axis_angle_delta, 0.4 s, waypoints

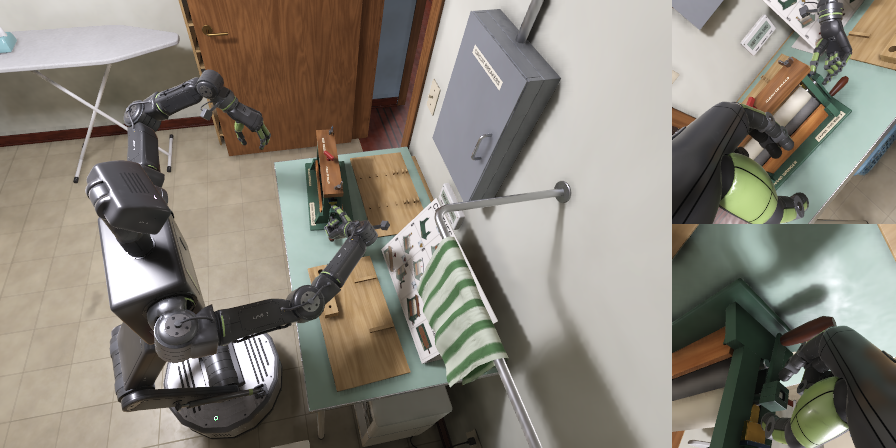R 590 100 111, -3 100 -7, -22 -8 -97, 22, tips 15 21 124, 15 72 126, 6 44 74, -10 40 66, -21 39 59. L 399 332 320, 0 -1 -100, -83 56 0, 44, tips 15 -17 124, 24 -77 126, 6 -77 125, -10 -40 66, -21 -39 60. Base. Camera 216 -642 1212, 27 52 -81, 91 -42 3

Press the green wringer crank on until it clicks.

right position: -1.7 -3.6 0.0; rotation: 0.08 -0.99 0.11 0.2; gripper: 2.2; thumb: 0.0 0.0 0.0; index: 0.0 0.1 0.0; middle: 0.0 0.0 0.0; ring: 0.0 0.0 0.0; little: 0.0 0.0 0.0
left position: 0.1 0.0 0.1; rotation: 0.94 -0.34 0.05 0.1; gripper: 4.4; thumb: 0.0 0.0 0.0; index: 0.0 -0.1 0.0; ring: 0.0 0.0 0.0; little: 0.0 0.0 -0.1
base: 0.0 0.0 0.1
